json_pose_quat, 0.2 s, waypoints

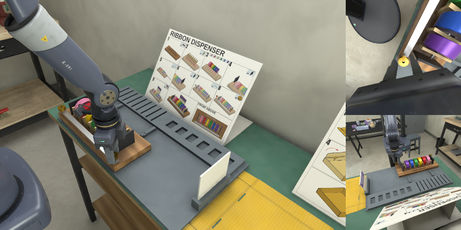R 373 -46 69, 0 0 -100, 74 67 0, 35. Base. Camera 121 -549 637, 55 56 -61, 72 -70 1
{"arm": {"position": [0.373, -0.046, 0.069], "rotation": [0.000, 0.406, 0.914, 0.002], "gripper": 0.035}, "base": [0.000, 0.000, 0.000]}

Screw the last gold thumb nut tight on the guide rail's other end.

{"arm": {"rotation": [0.000, 0.410, 0.912, 0.002], "gripper": 0.014}}
